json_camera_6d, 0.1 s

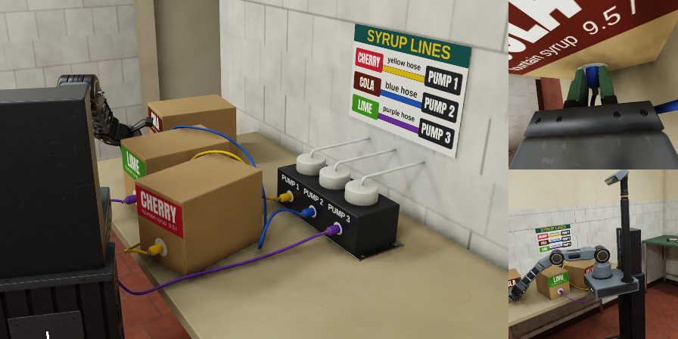R -355 -68 1933, 62 34 71, 39 66 -65, 20. Base. Camera 751, 0 -92 -39
{"arm": {"position": [-0.355, -0.068, 1.933], "rotation": [0.684, -0.675, -0.276, 0.387, 0.657, -0.647], "gripper": 0.020}, "base": [0.000, 0.000, 0.000]}

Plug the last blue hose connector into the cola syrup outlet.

{"arm": {"position": [-0.355, -0.068, 1.933], "rotation": [0.684, -0.674, -0.277, 0.386, 0.658, -0.647], "gripper": 0.035}, "base": [0.000, 0.000, 0.001]}
